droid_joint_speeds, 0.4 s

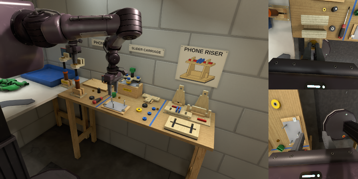R joints 108 63 -128 115 -66 -3 -128, 402 -300 211, 0 0 -100, -100 5 0, 50. L joints 104 26 -113 84 -75 14 146, 543 138 287, 0 0 -100, -1 -100 0, 10. Torso joints 873. Base. Camera -313 -772 649, 81 38 -44, 44 -90 5

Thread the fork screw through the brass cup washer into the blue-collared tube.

[0.00, 0.00, 0.00, 0.00, 0.00, 0.00, 0.00, 0.55, 0.18, -0.06, -0.27, 0.05, 0.20, 0.17, -0.72, 1.00, 0.001, 0.000, 0.000, 0.000]
